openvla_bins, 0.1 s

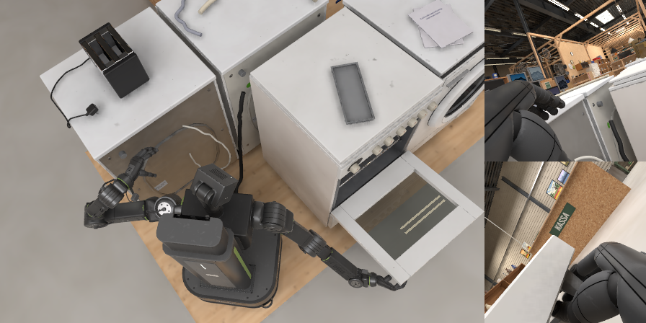R 705 501 1789, 83 -55 -9, 44 74 -50, 8, tips 13 30 105, 18 52 108, 3 49 105, -11 54 102, -23 48 92. L -329 5 1535, 65 -15 74, -9 96 27, 81, tips 13 10 103, 18 -89 104, 3 -90 105, -11 -90 102, -24 -88 86. Camera 2170, -12 -43 -89

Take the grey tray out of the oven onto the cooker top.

128 127 128 128 128 128 0 128 129 128 128 128 128 128 127 128 128 128 128 128 128 128 127 128 128 128 128 128 255 128 128 128 128 128 128 128 128 128 128 128 128 128 128 128
